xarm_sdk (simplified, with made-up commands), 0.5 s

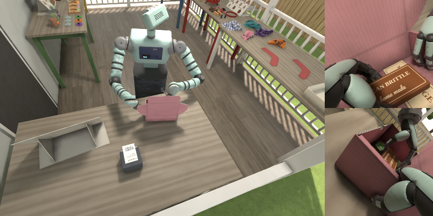R 533 -37 821, 0 0 -100, -4 100 0, 4, tips 13 41 102, 21 57 108, 3 58 107. L 512 94 833, 3 -45 -89, -100 -6 0, 51, tips 12 -8 105, 17 -71 105, 5 -73 104. Base. Camera 1258 4 1839, -61 8 -79, 3 100 7
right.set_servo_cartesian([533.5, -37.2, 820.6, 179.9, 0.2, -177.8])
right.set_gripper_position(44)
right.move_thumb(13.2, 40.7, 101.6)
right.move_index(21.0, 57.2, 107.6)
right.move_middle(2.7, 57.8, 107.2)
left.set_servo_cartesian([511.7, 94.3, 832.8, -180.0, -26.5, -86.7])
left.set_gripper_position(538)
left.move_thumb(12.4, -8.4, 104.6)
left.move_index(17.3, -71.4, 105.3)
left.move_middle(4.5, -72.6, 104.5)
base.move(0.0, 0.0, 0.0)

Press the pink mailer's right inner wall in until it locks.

right.set_servo_cartesian([533.6, -36.6, 822.4, 180.1, 0.1, -177.8])
right.set_gripper_position(106)
right.move_thumb(13.0, 37.1, 101.4)
right.move_index(21.0, 60.9, 106.7)
right.move_middle(2.6, 61.5, 106.6)
left.set_servo_cartesian([512.2, 93.6, 832.6, -180.1, -26.5, -86.7])
left.set_gripper_position(602)
left.move_thumb(12.3, -5.0, 104.5)
left.move_index(17.5, -74.2, 105.4)
left.move_middle(4.5, -76.4, 104.5)
